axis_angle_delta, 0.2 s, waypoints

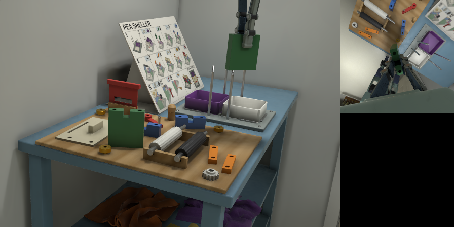R 541 85 1129, 0 0 -100, 65 -76 0, 19. Base. Camera 425 1176 1262, 25 -92 -31, -96 -28 6

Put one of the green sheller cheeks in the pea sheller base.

position: 0.9 -5.4 0.3; rotation: 0.01 0.00 -1.00 10.1; gripper: 0.1
